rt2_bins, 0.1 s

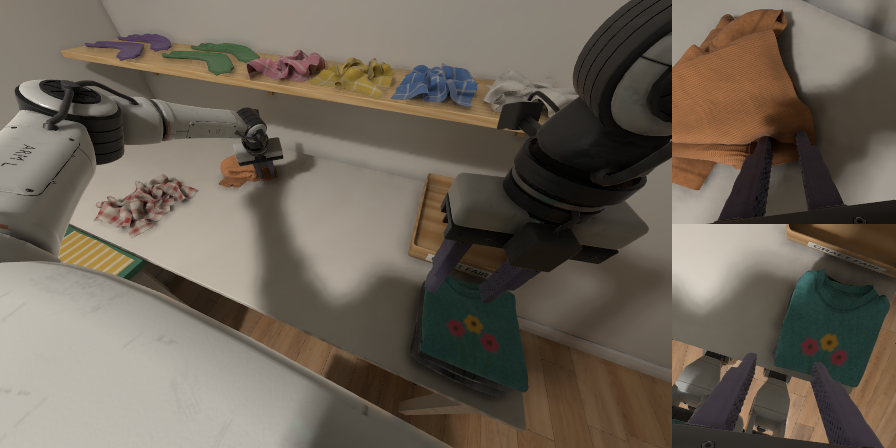R 335 -70 992, 0 0 -100, 20 -98 0, 61. L 637 519 799, 36 31 -88, 66 -75 0, 27. Base. Head 24 49. Camera 140 31 1281, 60 27 -76, 41 -91 0

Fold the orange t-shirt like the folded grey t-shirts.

0 128 128 128 128 128 128 134 126 127 128 127 129 128 201 128 128 128 128 128
